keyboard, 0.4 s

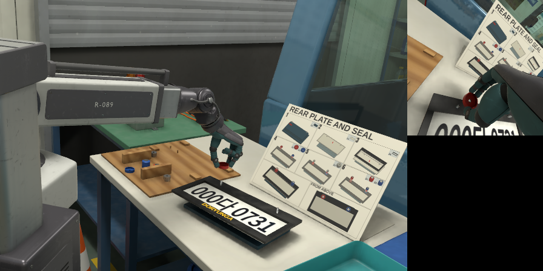R 103 514 1218, -1 100 0, 91 1 42, 27, tips 15 23 122, 23 65 123, 7 65 123, -8 29 70, -17 31 61. Base. Camera 1444, 3 34 94, 100 -8 0

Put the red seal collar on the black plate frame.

> d3 f12 s3 x15
